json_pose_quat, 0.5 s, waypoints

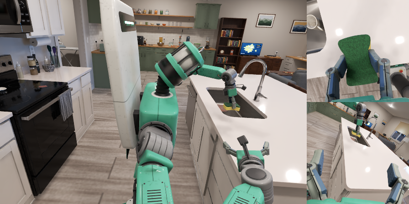R 356 -215 238, 28 96 -7, 93 -25 26, 116. L 535 359 153, 31 0 -95, 0 -100 0, 42. Base. Camera 26 -778 624, -3 92 -39, 100 5 4
{"right": {"position": [0.356, -0.215, 0.238], "rotation": [0.335, -0.523, -0.512, -0.594], "gripper": 0.116}, "left": {"position": [0.535, 0.359, 0.153], "rotation": [0.000, 0.988, 0.000, 0.155], "gripper": 0.042}, "base": [0.000, 0.000, 0.000]}

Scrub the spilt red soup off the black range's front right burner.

{"right": {"position": [0.355, -0.219, 0.238], "rotation": [0.336, -0.522, -0.511, -0.595]}, "left": {"position": [0.535, 0.356, 0.154], "rotation": [-0.001, 0.988, 0.000, 0.155], "gripper": 0.041}, "base": [-0.010, 0.038, 0.078]}
